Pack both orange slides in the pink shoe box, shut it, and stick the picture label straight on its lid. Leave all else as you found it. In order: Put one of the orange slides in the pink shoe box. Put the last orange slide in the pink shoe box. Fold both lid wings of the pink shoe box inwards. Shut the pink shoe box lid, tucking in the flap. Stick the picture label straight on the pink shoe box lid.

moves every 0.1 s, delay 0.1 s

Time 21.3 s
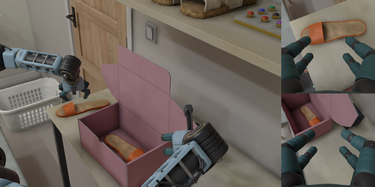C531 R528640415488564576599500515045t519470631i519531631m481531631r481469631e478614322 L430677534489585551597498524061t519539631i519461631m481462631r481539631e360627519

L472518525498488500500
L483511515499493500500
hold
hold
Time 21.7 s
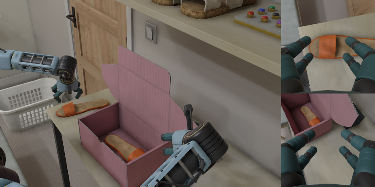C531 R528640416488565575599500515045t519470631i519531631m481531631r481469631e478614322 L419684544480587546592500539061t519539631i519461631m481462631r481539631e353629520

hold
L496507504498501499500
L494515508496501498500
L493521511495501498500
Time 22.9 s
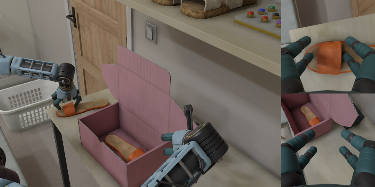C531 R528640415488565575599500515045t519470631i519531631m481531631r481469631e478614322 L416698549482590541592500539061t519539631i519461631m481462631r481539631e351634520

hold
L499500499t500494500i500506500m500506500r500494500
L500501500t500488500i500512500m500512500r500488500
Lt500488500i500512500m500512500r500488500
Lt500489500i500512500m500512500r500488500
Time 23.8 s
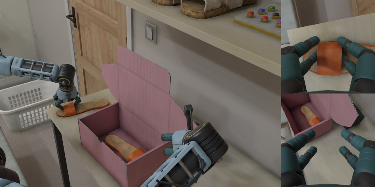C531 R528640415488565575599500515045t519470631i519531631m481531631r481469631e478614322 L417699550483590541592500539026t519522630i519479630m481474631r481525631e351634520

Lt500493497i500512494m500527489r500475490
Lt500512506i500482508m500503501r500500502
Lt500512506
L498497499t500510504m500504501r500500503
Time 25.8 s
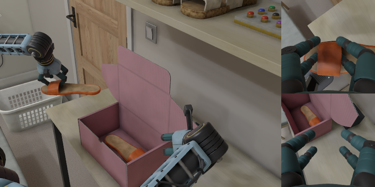C531 R528640416488565575599500515045t519470631i519531631m481531631r481469631e479614322 L418651521503588548600500494027t519522631i519479631m481476631r481524631e345616520

L546494463497524500500e539490495
L548500464497524500500
L549503463496525500500m500513496r500489497
L549504463496525501500
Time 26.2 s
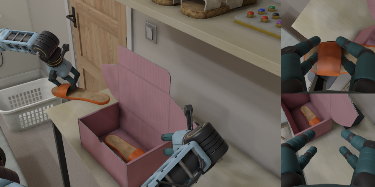C531 R528640415488565575599500515045t519470631i519531631m481531631r481469631e479614322 L434648508514589543594502467027t519522631i519479631m481476631r481523631e358611519

L548505464496524501500r500488497
L547507465496522500500m500514496
L545510468497520500500
L541513472497518500500
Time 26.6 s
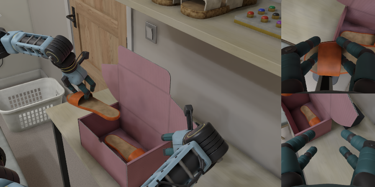C531 R528640415488565575599500515045t519470631i519531631m481531631r481469631e478614322 L451650496522591534581502442027t519522631i519479631m481476631r481523631e372611515

L537517476497515501500m500514496
L533518479497513501500r500487496
L529517481497511501500m500515496
L525515484498509500500
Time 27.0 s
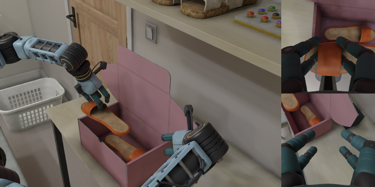C531 R528640415488565575599500515045t519470631i519531631m481531631r481469631e478614322 L464655487526593527569502428027t519522631i519479631m481477631r481523631e383613510

L516509490498506500500
L507505495m500515496r500487496
hold
L498499500500500499500m500516495r500486496
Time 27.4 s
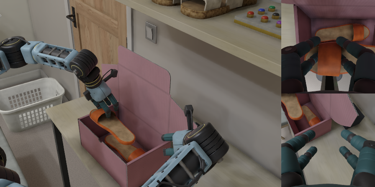C531 R528641415488565575599500515045t519470631i519531631m481531631r481469631e478614322 L471659483527594523563501422027t519522631i519479631m481477631r481523631e389615506

hold
hold
hold
L499511500498500502500
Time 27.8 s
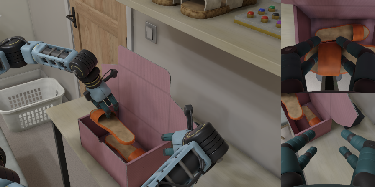C531 R528640415488564576599500515045t519470631i519531631m481531631r481469631e478614322 L471659483528593523563501422027t519522631i519479631m481477631r481523631e389615506

L498524500496499504500m500516495
L498539500495498506500m500517495r500486496
L498547501494498507500
L497551500493498507500
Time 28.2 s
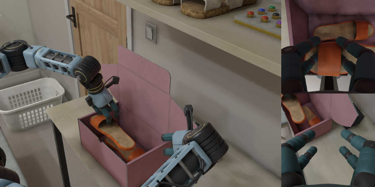C531 R528640415488565575599500515045t519470631i519531631m481531631r481469631e478614322 L471668483522595520564501423027t519522631i519479631m481477631r481523631e390618506

L497551499493499507500r500485496
L496547499494499506500
L496542499495500505500
L497534499496500504500
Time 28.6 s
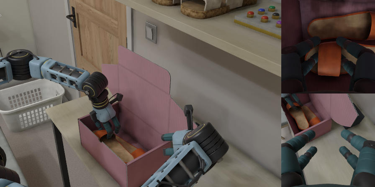C531 R528640415488565575599500515045t519470631i519531631m481531631r481469631e478614322 L471686482514598513565501424027t519522631i519479631m481478631r481523631e392627505

L497527499m500517495
L499519500500500500500r500485496
L500513502502500497500
L502508503504500495500
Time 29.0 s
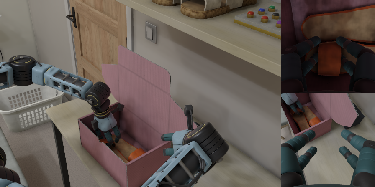C531 R528640415488565576599500515045t519470631i519531631m481531631r481469631e478614322 L471695482511599511565501424027t519522631i519479631m481478631r481523631e393632503

L502507504504500494500
L502505504503500495500m500518494
Lr500484496
Lm500519494
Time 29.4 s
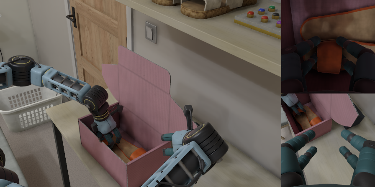C531 R528640415488564576599500515045t519470631i519531631m481531631r481469631e479614322 L472697483517597515565500424027t519522631i519479631m481476632r481523631e392632504

Lm500520493
Lr500483495
Lt500506500i500493500m500514494r500489496
Lt500514500i500486500m500506496r500498498
Lm500504497r500500498
Lm500502498r500502499
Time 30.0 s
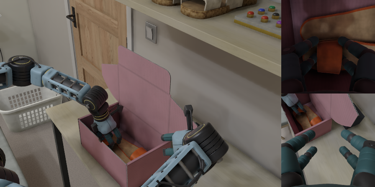C531 R528640415488564576599500515045t519470631i519531631m481531631r481469631e479614322 L472697483517597515565500424039t519528631i519473631m481475630r481524630e392632504

Lm500500499r500503500
Lm500498500r500504501
Lm500496500r500505500
Lm500495501r500505501
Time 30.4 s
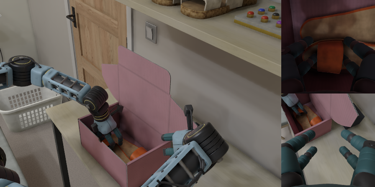C531 R528640415488565575599500515045t519470631i519531631m481531631r481469631e478614322 L472697483517597515565500424054t519536631i519465631m481474629r481528630e392633504

Lm500494501r500506501
Lm500493502
hold
hold
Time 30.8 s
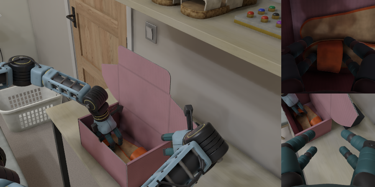C531 R528640415488564576599500515045t519470631i519531631m481531631r481469631e478614322 L472697483518597515565500424054t519536631i519465631m481468630r481534631e392632504

Lm500498500
hold
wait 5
L500488500
L501474499501500499500
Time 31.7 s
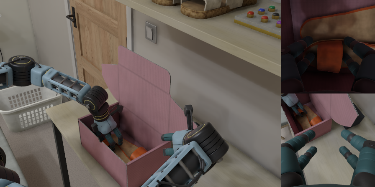C531 R528640415488565576599500515045t519470631i519531631m481531631r481469631e478614322 L472697483518597515565500424054t519536631i519465631m481464631r481535631e392632504

L501457499502500498500
L499445500504500496500
L497436501505501494500
L496433503506502492500
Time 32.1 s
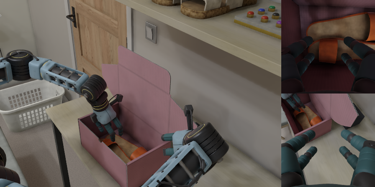C531 R528640415488564576599500516045t519470631i519531631m481531631r481469631e478614322 L473682483521596518565500424055t519536631i519465631m481464631r481535631e391627505

L492436509507507492500
L489443515506513493500
L487454520505519495500
L486465523504522497500
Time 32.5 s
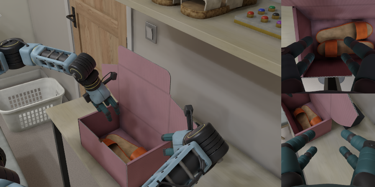C531 R528640415488564576599500516045t519470631i519531631m481531631r481469631e478614322 L470661486531592522557500418055t519536631i519465631m481464631r481535631e386617509

L485472524504523498500
L485475524504524498500
L485475524503524498500
R499499501500499500500 L485475524503524497500
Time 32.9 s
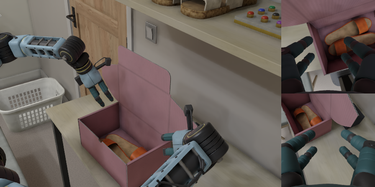C531 R528640415488564576599500516045t519470631i519531631m481531631r481469631e478614322 L466651494540590517532503405055t519536631i519465631m481464631r481535631e376614514

R501498505499497498500 L484475525503523497500
R505496511496495496500 L485476525503523497500
R509495517494492493500 L485477525503524498500
R512494522492491491500 L487477526503524498500
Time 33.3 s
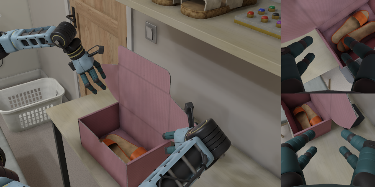C531 R529640417487566574598498519045t519470631i519531631m481531631r481469631e480613324 L462643502546588508505506400055t519536631i519465631m481464631r481535631e366614518

R513494525491489490500 L488478527504524498500
R514493526491489489500 L489480528504524498500
R514492525491489489500 L491483529504524497500
R513492525492489490500 L493486530503524497500
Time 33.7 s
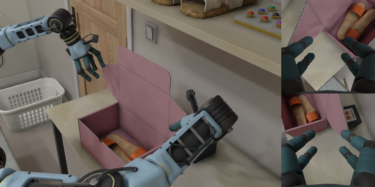C531 R535638425486575564594490533045t519470631i519531631m481531631r481469631e485607337 L458635511549587498477510403055t519536631i519465631m481464631r481535631e360614519

R513493524492489490500 L497490534503523497500
R512493524492489490500 L501495537503523498500
R511494520493491491500 L506502540504523498500
R508496516494493493500 L510507541504522498500
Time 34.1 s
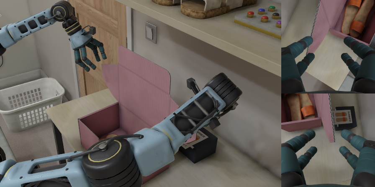C531 R539636434487583555587483546045t519470631i519531631m481531631r481469631e488603353 L458632523549586486451514414055t519536631i519465631m481464631r481535631e360615519

R504497509 L510508535503519497500
L508507527503514498500
L504504515502509499500
hold
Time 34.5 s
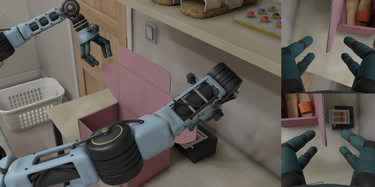C531 R542635437488585551584481551045t519470631i519531631m481531631r481469631e488602362 L461635535547585478434518427055t519536631i519465631m481464631r481535631e369615517

hold
hold
L499500500
hold
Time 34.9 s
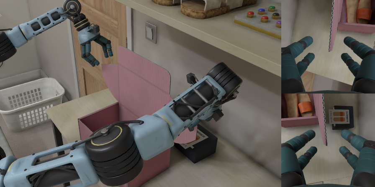C531 R541635437488585551584481551045t519470631i519531631m481531631r481469631e488601362 L461635536547586478433518429055t519536631i519465631m481464631r481535631e371615516

hold
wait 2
L498499498
hold
hold
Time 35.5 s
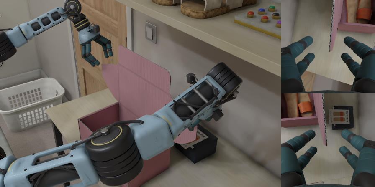C531 R541635437488585551584481551045t519470631i519531631m481531631r481469631e488601362 L461635536547586478433518428055t519536631i519465631m481464631r481535631e371615516

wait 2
Re502506504
Re504512504
Re506518504
Re506521505
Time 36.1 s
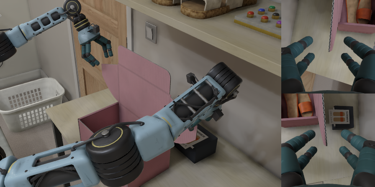C531 R541635437488585551584481551045t519470631i519531631m481531631r481469631e488603362 L461635536547586478433518428055t519536631i519465631m481464631r481535631e371615516

R499500499e506521507
Re504521507 L499500499
Re503520508
Re503520511
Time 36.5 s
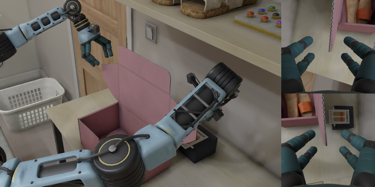C531 R542635437488585551584481551045t519470631i519531631m481531631r481469631e490610363 L461635536547586478433518428055t519536631i519465631m481464631r481535631e371615516

Re503519514
Re501520514
Re500519515
hold
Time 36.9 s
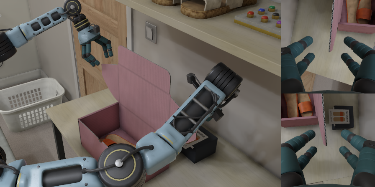C531 R542635437488585551584481551045t519470631i519531631m481531631r481469631e491617366 L462635536547586478433518428055t519536631i519465631m481464631r481535631e371615516

hold
hold
hold
R497502501t500504500i500495500m500495500r500505500 L500502497t500495500i500505500m500505500r500495500
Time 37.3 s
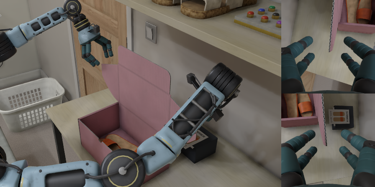C531 R542635437488585551584481551045t519470631i519531631m481531631r481469631e491620368 L461635536547586478433518428055t519536631i519465631m481464631r481535631e371615516

R496505502 L501505496
R495508503t500505500i500495500m500495500r500505500 L502508495t500495500i500505500m500505500r500495500
R495508503t500505501i500494500m500494500r500506500 L501509496500500499500t500495500i500505500m500505500r500495500
R495508504t500504500i500494500m500494500r500506500 L501509496t500495500i500505500m500505500r500495500
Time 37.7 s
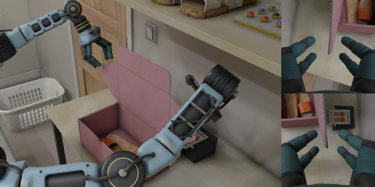C531 R541637438488585551584481551036t519474631i519526631m481526631r481474631e491621367 L462637535547586478433518428045t519531631i519469631m481469631r481531631e371616516

R494508504t500505500i500494500m500494500r500506500 L501509495t500495500i500505500m500505500r500494500
R494509504t500506500i500494500m500494500r500506500 L502509495t500495500i500505500m500505500r500494500
R494509503i500494500m500494500r500506500 L502509495t500495500i500505500m500505500r500494500
R495509503t500505500i500494500m500494500r500506500 L502508495t500495500i500505500m500505500r500494500
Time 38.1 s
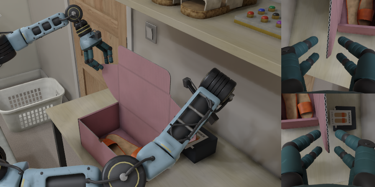C531 R539640439488585551584481551023t519481631i519519631m481519631r481481631e491624366 L463641534547585478433519428033t519524631i519475631m481474631r481524631e370618517

R495508503t500505500i500494500m500494500r500506500 L502508496501501500500t500495500i500505500m500505500r500494500
R496505502t500505500i500494500m500494500r500506500 Lt500495500i500505500m500505500r500494500
R497502501500500499500t500505500i500494500m500494500r500506500 L499503498t500495500i500505500m500505500r500494500
Rt500505500i500494500m500494500r500506500 Lt500495500i500505500m500505500r500494500
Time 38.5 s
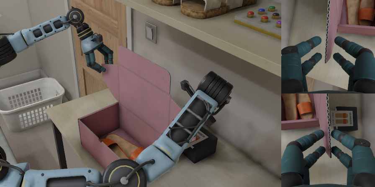C531 R538643441488585551584481551010t519486631i519512631m481512631r481488631e491626366 L464643533547586478432519429021t519518631i519481631m481480631r481517631e370619517

Rt500505500i500494500m500494500r500506500 Lt500495500i500505500m500505500r500494500
Rt500505500i500494500m500494500r500506500 Lt500495500i500505500m500505500r500494500
R498500498i500499500m500499500r500501500 L499499499500499500500t500495500i500505500m500505500r500494500
R495500497499504502500t500510495i500484492m500484492r500516492 L496499496498495501500t500495500i500505500m500505500r500494500
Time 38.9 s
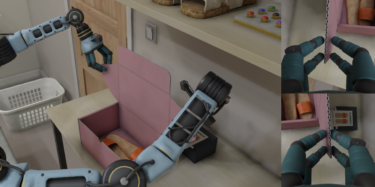C531 R538643441489585551584480551000t519491632i519508632m481508632r481492632e491626365 L464643532547586478432519429009t519512631i519486631m481486631r481511631e370619517

R491500495498508504500t500519488i500470479m500469479r500530479 L493499493497491503500t500495500i500505500m500505500r500494500e494496502
R486499492496514506500t500525482i500461468m500461468r500538469 L489499488495486505500t500495500i500505500m500505500
R482498491496518508500t500524484i500463470m500462469r500537471 L487499485493483506500t500498500i500505500m500501500r500499500
R479498490496521509500r500536472 L486499482492480506500t500495497i500509496m500510495r500491495
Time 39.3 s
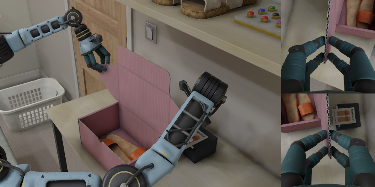C531 R536643439490587549590486542000t519493630i519506631m481507631r481495630e491627363 L462643530546587481440514421001t519507632i519491632m481489632r481506632e367618518

R477498492496521510500i500464471 L487499480491479506500t500485491i500523486m500526485r500476485
R477498494497521511500m500463470 L489499479490478505500t500476485i500535474m500537474r500465473
R476498496498522512500 L490499478490478504500t500475484i500536472m500538471r500464471
R476499497499522512500 L492499478489478503500t500476484
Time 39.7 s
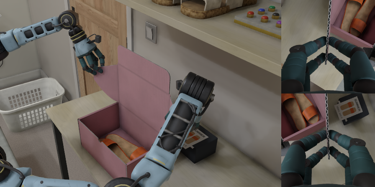C531 R529643436493588547598498519000t518493630i519505630m481506631r481494631e491629356 L458643524545588483462502408000t518506630i519493631m481491631r481503630e362618519

R475499499500522512500 L493499477489479503500
R475499501501521511500 L495499476488479502500m500537472
R476499503502521511500 L497499476489479501500
R476499504503521511500 L499500476489478499500
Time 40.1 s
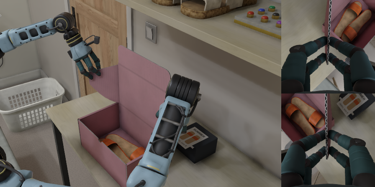C531 R521643436494587549599511492000t518493630i519505630m481506630r481494631e490631351 L456643517546587484487489401000t518505630i519493630m481491630r481504631e358618520

R476499506504521511500m500464472r500537470 L500500476489478498500
R476500507506521510500 L502500476489478496500
R476500509507521509500 L503500476489479495500m500536474r500464470
R477501510508521509500 L504501476490479494500
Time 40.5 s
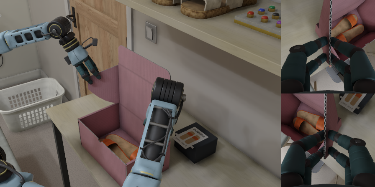C531 R514643438498584554592523468000t519493630i519505630m481505630r481493631e489633347 L457643509552585487513477404000t518506630i519493630m481492630r481504631e355619520

R477501511509521508500i500465473m500466474r500538469 L505502476490479493500
R478503511511521507500 L506503477491479491500
R478505511513519504500 L505505478493481488500i500534474m500534476
R478510505515515498500 L499510479499485485500e484504501
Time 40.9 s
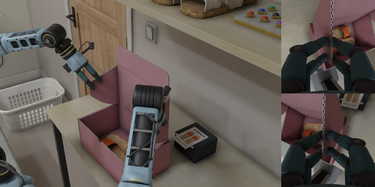C531 R507644442506579561578535448000t519492631i519504630m481504629r481492632e488635342 L459644501561579493535466413000t518507630i519494630m481493629r481505631e353619520

R478515499516509492500i500467474m500467475r500539468 L493516480505490482500
R478520492516504487500 L486521482510496481500
R480523488516501484500i500468476m500468476 L484524484512499480500
R483525488516499483500 L484527486514501481500i500533475m500533477r500462468
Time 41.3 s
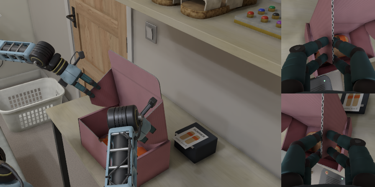C531 R501650441521565572575537445000t519491631i519504629m481504629r481492632e483637331 L457649495575566506538464415000t518507631i519494629m481493629r481506631e346622521

R485526489515498483500 L486527488514501482500
R487523492513498485500 L489524490512502484500
R489518494510498489500 L491518492509502488500
R492510497506498493500 L494511495505501492500i500533476m500532478r500461468
